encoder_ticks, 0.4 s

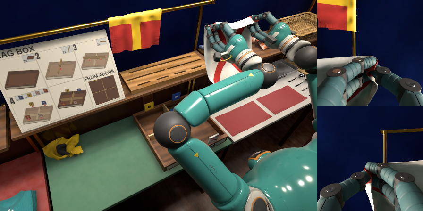R joints 124 60 -42 119 35 -100 -115, 481 -118 1491, 99 1 14, 14 0 -99, 0, tips 0 -4 145, 12 1 147, -12 3 147. L joints 145 62 -69 117 42 -92 -99, 480 78 1494, 99 -1 15, -15 -1 99, 0, tips 0 6 145, 12 1 146, -12 -2 147. Torso joints 452. Base. Camera -2 556 1795, 61 -35 -71, -48 -88 2
3464,2728,1572,3404,2442,905,737,0,0,-4,145,12,1,147,-12,3,147,3697,2759,1264,3376,2524,1001,918,0,0,6,145,12,1,146,-12,-2,147,452,0,0,2048

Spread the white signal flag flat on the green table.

3464,2727,1572,3404,2441,905,737,0,0,23,127,12,-22,133,-12,-19,134,3698,2759,1264,3377,2525,999,918,0,0,-22,127,12,21,134,-12,22,133,451,0,0,2048
